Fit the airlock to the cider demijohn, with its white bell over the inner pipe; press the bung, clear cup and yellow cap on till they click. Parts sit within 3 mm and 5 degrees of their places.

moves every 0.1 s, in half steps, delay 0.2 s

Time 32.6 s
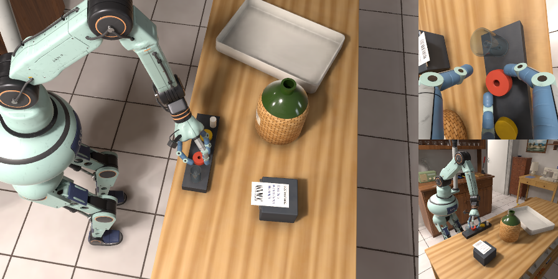C561 R497828415535579450454561565052t500466647i530517647m470517647e447696444

Rt500502499i497499499m503499499
Rt500504499i495497499m506497499
hold
Rm505498499
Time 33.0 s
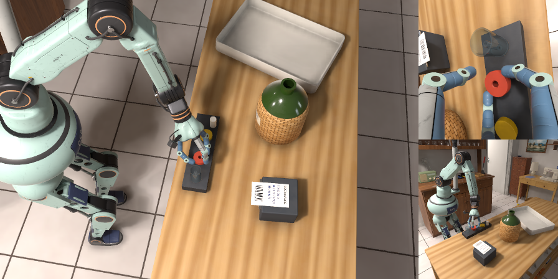C561 R497828415535579450454561565046t500471646i528516646m472515646e447696444

Rt500497501i499501501m501501500
R500496500i499502501
R500486500
R500474500
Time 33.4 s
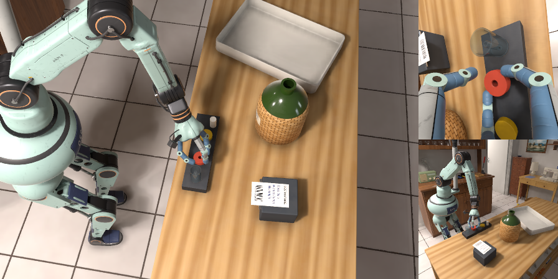C561 R497828415535579450454561565044t500472646i528514646m473514646e447696444

R500458500i497500499m501501500
R500452500
R500458500m502500500
R500468500i497499499
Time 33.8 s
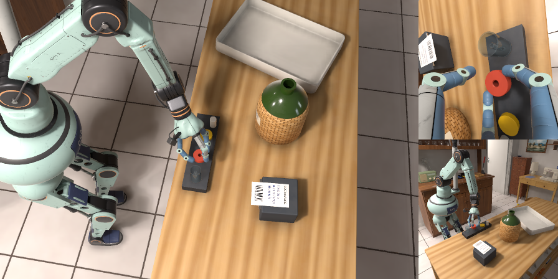C561 R497822415536579450454561565048t500469646i528517647m472516647e444691444

hold
hold
R500500500m503499499
Rm504499499
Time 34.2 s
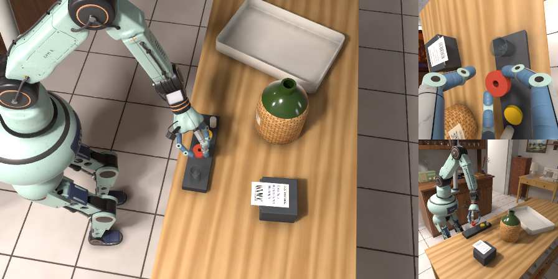C561 R497815415536579450454561565048t500469646i527516647m472516647e439686443

R500494500500498500500
R500480500500492502500i497499499
R502460500502486502500m504499499
R505438503502484500500
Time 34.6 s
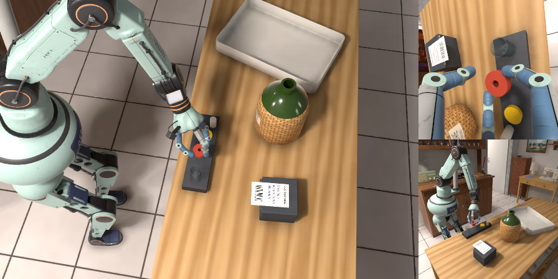C561 R497814416536579451453561564047t500469646i528516647m472516647e439686443

R511422508502484500500m505499499
R521414517500484502500
R534410525500484500500i496499499m505498499
R546414533502484500500
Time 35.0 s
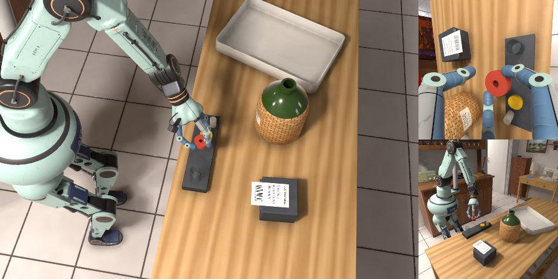C561 R499800417541580457446560559047t500469646i528516646m472516647e429677441

R553424540500484500500
R560430547500484500500
R565438550500484500500i495498500
R569446552500482498500
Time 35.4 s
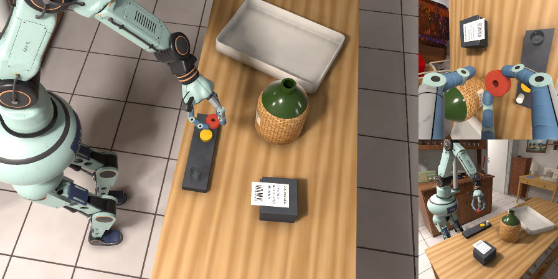C561 R510782425547580462439560552047t500469646i528516647m473515647e419671441

R571452553500482498500
R574456555500484498500i495499499m505500499
R578462558499484496500
R578470558499482496500
